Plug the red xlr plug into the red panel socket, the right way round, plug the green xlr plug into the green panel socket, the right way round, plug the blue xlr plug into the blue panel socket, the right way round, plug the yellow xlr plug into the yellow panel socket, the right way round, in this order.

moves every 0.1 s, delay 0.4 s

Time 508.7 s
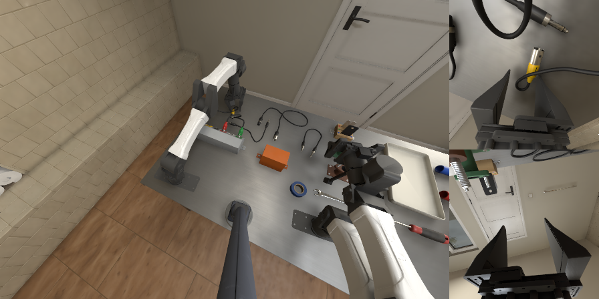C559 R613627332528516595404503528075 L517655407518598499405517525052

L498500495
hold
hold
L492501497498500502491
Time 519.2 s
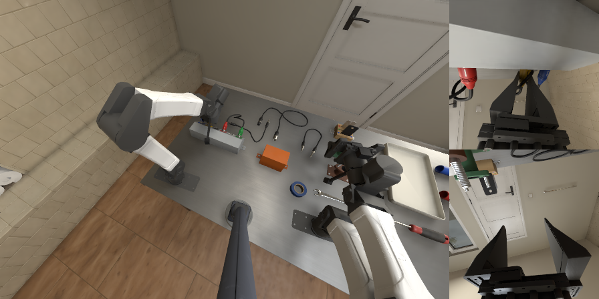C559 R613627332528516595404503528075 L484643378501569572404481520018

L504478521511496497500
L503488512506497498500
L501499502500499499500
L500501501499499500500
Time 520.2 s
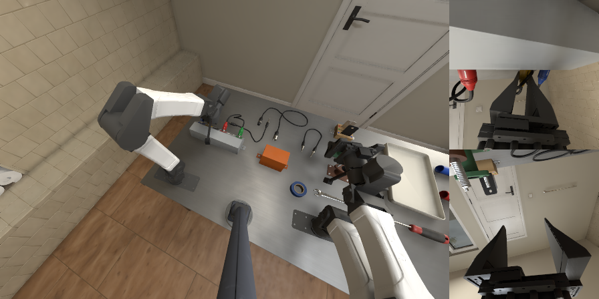C559 R613627332528516595404503528075 L483642380498567574404478517018

L445573396449505523500
L436578381442505526500
L435576381442504527500
L437573387445504526500
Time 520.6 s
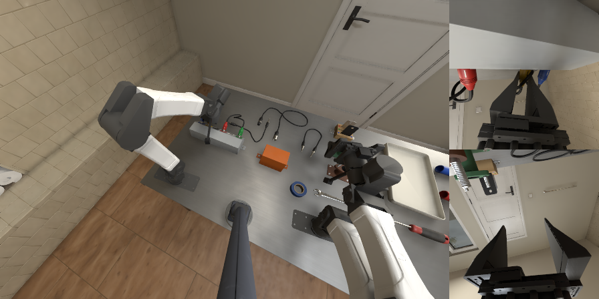C559 R613627332528516595404503528075 L484643378500570572404479519018

L453557421461503520500
L472537459478502513500
L488510490495499505500
L501487512508497499500
L506479518511497497500
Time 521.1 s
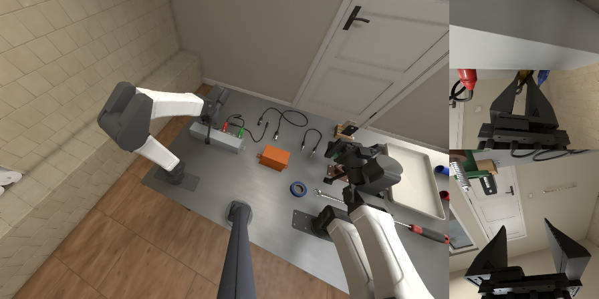C559 R613627332528516595404503528075 L483644378500569572404480519018

L506478519512497495500
L505488510506499497500
L502500502501500500500
L501502501500500500500
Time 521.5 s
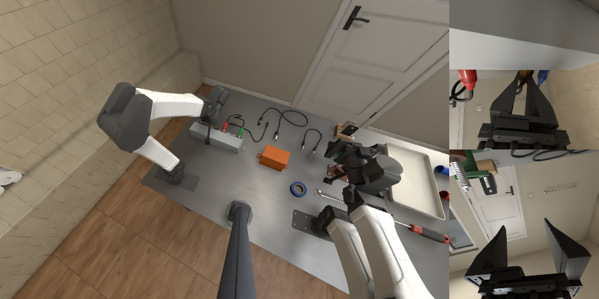C559 R613627332528516595404503528075 L483641380498566575404478516018

hold
L501501501500500501500
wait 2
L499500502501500500515
L499498503501500499500
L500498502
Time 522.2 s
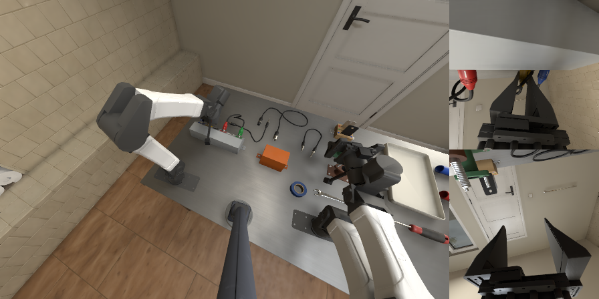C559 R613627332528516595404503528075 L483642380498566575404478517018

hold
hold
hold
hold
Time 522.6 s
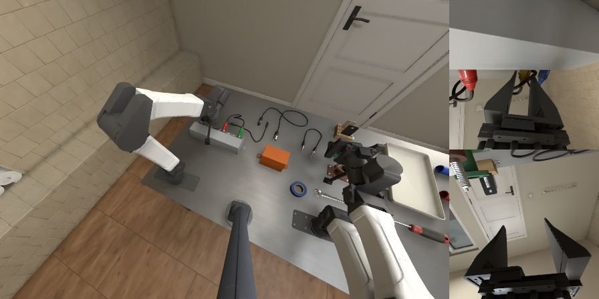C559 R613627332528516595404503528075 L483641381499566575404479517033

L500493496
L501487490501500499500
L500481484
L501478482
L501474485
L501470491
L499467496
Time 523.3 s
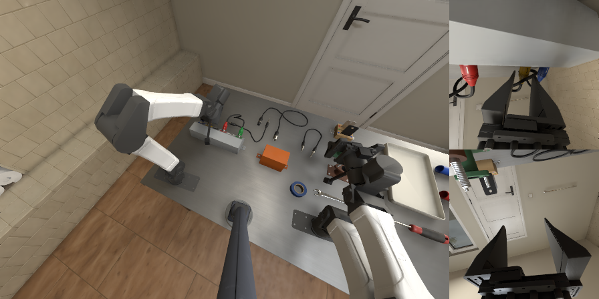C559 R613627332528516595404503528075 L483637377499566575404479517033

L499467498
L499473499
L499481499
L499489498
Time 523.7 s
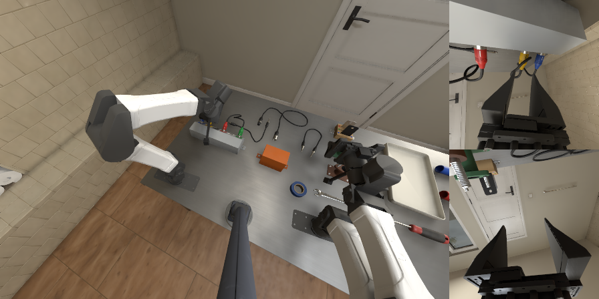C559 R613627332528516595404503528075 L484628373499566575404479517033

hold
hold
hold
hold
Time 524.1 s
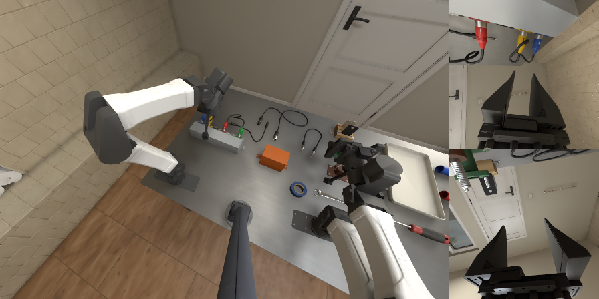C559 R613627332528516595404503528075 L483620372499566575404479517033

hold
hold
hold
hold
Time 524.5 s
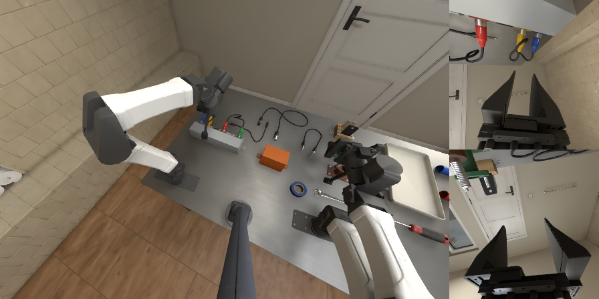C559 R613627332528516595404503528075 L483619372499566575404479517033

hold
hold
hold
hold
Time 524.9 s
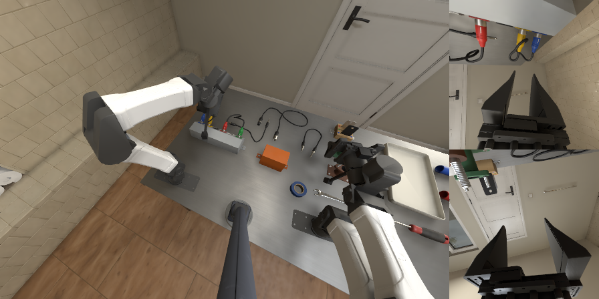C559 R613627332528516595404503528075 L483619372499566575404479517033

done
